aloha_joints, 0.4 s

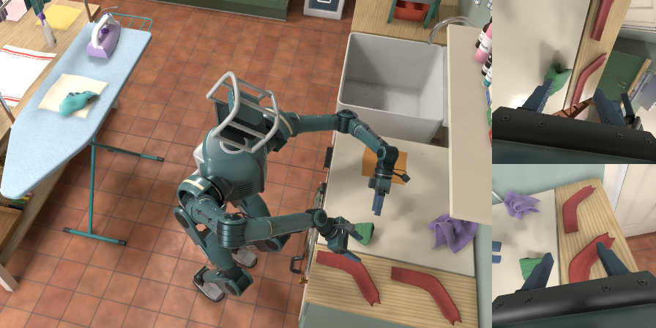R joints 131 21 -125 103 -107 37 73, 567 -9 1004, 70 33 -64, 43 -91 0, 74. L joints 71 54 -52 95 101 -72 62, 538 191 967, 30 -64 -71, 31 -64 71, 70. Torso joints 281. Base. Camera 739 -856 2458, -37 49 -79, 79 61 0
[1.232, 0.944, -0.914, 1.665, 1.768, -1.263, 1.084, 0.64, 2.279, 0.359, -2.179, 1.801, -1.870, 0.644, 1.277, 0.67, 0.281, 0.000, 0.000, 0.000]

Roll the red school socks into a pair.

[1.231, 0.943, -0.914, 1.664, 1.768, -1.263, 1.083, 0.64, 2.140, 0.234, -2.175, 1.591, -1.903, 0.613, 1.257, 0.67, 0.281, 0.000, 0.000, 0.000]
